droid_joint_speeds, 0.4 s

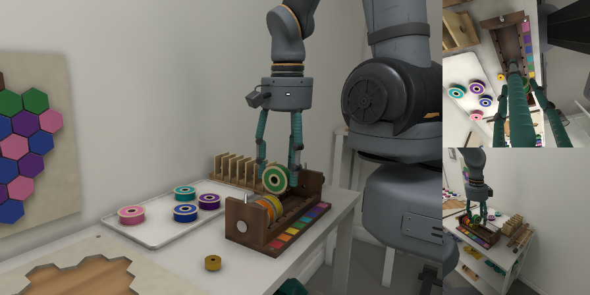R joints -61 86 4 137 -12 45 23, 345 41 104, 0 0 -100, -86 -50 0, 67. Torso joints 737. Base. Camera 53 609 308, 61 -76 -23, -78 -63 0

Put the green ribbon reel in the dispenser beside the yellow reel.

[-0.05, 0.03, 0.38, 0.18, 0.14, -0.66, 0.23, 0.50, 0.000, 0.000, 0.000, 0.000]
